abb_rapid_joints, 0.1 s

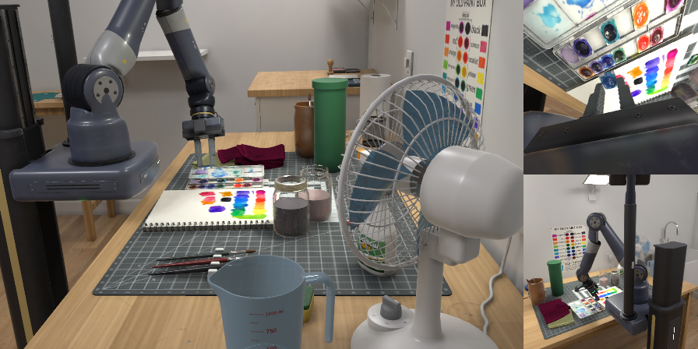R joints -50 44 113 -30 46 -10, 292 156 82, 8 -46 -89, 99 -6 12, 24. Torso joints 502. Base. Camera 540 -1226 488, -6 95 -31, 100 6 -4
MoveAbsJ [-50.2,43.5,113.3,-29.8,45.6,-9.6], vmax, fine, tool0;
g_MoveTo 24.4;
Set_torso [501.6];
Set_base [0.0,0.0,0.0];

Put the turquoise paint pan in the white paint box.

MoveAbsJ [-54.2,48.1,108.6,-31.2,45.8,-10.0], vmax, fine, tool0;
g_MoveTo 19.5;
Set_base [0.1,0.1,0.0];
